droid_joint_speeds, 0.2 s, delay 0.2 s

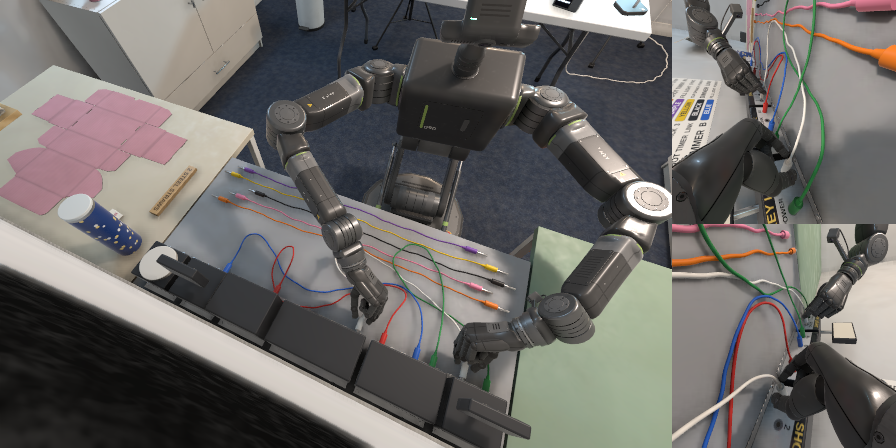R joints 113 34 -109 85 87 -24 -41, 701 -86 36, 66 -7 -75, 10 99 0, 9, tips 15 29 125, 15 65 126, 7 43 69, -10 42 61, -22 40 55. L joints 105 38 -96 68 126 -40 -99, 729 161 37, 66 -8 -75, 12 99 0, 11, tips 15 -28 125, 15 -65 126, 7 -44 68, -10 -42 61, -22 -40 55. Torso joints 134. Base. Camera 870 -75 789, -46 -18 -87, -31 95 -3

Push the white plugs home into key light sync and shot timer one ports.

[0.00, 0.00, 0.00, 0.00, 0.00, 0.00, 0.00, 0.90, 0.000, 0.000, 0.000, 0.000, -0.003, -0.005, -0.001, -0.003, 0.009, 0.000, 0.000, 0.000, 0.003, -0.001, 0.006, -0.02, 0.03, 0.02, 0.05, 0.00, 0.06, -0.01, 0.92, 0.000, 0.000, 0.000, 0.000, 0.000, 0.000, 0.000, 0.000, 0.000, 0.000, -0.001, 0.006, 0.004, 0.001, 0.006, 0.000, 0.000, 0.000, 0.00]
